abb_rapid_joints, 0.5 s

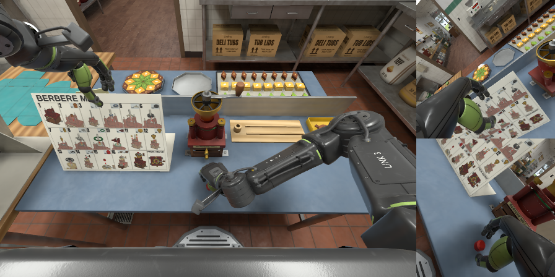R joints 72 24 -119 128 15 -73 94, 310 -5 30, 0 0 -100, 87 50 0, 40, tips 15 19 124, 24 73 125, 6 75 125, -10 40 66, -21 39 60. L joints 117 70 -94 126 79 -81 56, 430 267 342, 0 0 -100, -100 1 0, 43, tips 15 -18 124, 24 -75 126, 6 -76 125, -10 -40 66, -22 -39 59. Torso joints 459. Base. Head 0 54. Camera 95 2 618, 58 0 -81, 0 -100 0
T_ROB_R: MoveAbsJ [72.4,24.1,-118.7,127.9,15.2,-73.5,94.4], vmax, fine, tool0;
T_ROB_R: g_MoveTo 40.5;
T_ROB_R: Set_thumb [15.4,18.5,124.1];
T_ROB_R: Set_index [24.1,73.5,124.9];
T_ROB_R: Set_middle [6.3,74.5,125.0];
T_ROB_R: Set_ring [-10.1,40.3,66.1];
T_ROB_R: Set_little [-20.9,39.0,59.6];
T_ROB_L: MoveAbsJ [116.9,70.2,-94.3,125.7,79.1,-80.7,56.1], vmax, fine, tool0;
T_ROB_L: g_MoveTo 42.7;
T_ROB_L: Set_thumb [15.1,-17.8,124.4];
T_ROB_L: Set_index [23.6,-75.2,125.6];
T_ROB_L: Set_middle [6.3,-75.9,124.8];
T_ROB_L: Set_ring [-10.1,-39.9,66.3];
T_ROB_L: Set_little [-21.7,-39.3,59.2];
Set_torso [459.1];
Set_base [0.0,0.0,0.0];
Set_head [0.1,54.4];

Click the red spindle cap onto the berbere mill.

T_ROB_R: MoveAbsJ [70.9,23.8,-120.0,125.9,12.9,-72.2,95.2], vmax, fine, tool0;
T_ROB_R: g_MoveTo 27.7;
T_ROB_R: Set_thumb [15.0,25.3,124.2];
T_ROB_R: Set_index [23.8,66.0,125.1];
T_ROB_R: Set_middle [6.3,67.0,124.9];
T_ROB_R: Set_ring [-10.1,39.8,65.8];
T_ROB_R: Set_little [-20.6,39.1,59.6];
T_ROB_L: g_MoveTo 43.0;
T_ROB_L: Set_thumb [15.8,-17.3,124.4];
T_ROB_L: Set_index [23.7,-75.0,125.6];
T_ROB_L: Set_middle [6.2,-75.9,124.8];
T_ROB_L: Set_ring [-10.1,-39.9,66.4];
T_ROB_L: Set_little [-21.5,-39.3,59.2];
Set_base [-0.2,-0.1,0.0];
